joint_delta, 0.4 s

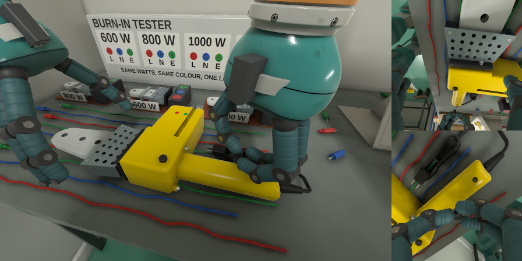R joints 127 28 -122 116 -76 36 47, 334 -8 89, 3 4 -100, -64 -77 -5, 4, tips 0 -12 130, 12 6 130, -12 12 131. L joints 74 88 -81 133 -82 49 57, 320 197 111, 1 -42 -91, 100 4 -1, 126, tips 0 75 145, 12 -74 147, -12 -74 147. Torso joints 483. Base. Head 14 40. Camera 191 20 248, 75 18 -64, 23 -97 0

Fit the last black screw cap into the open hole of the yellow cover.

R481546484522464494314496t500503498i500500499m500495498 L500500500500500500501500t500499501i500500500m500500500 B500500500
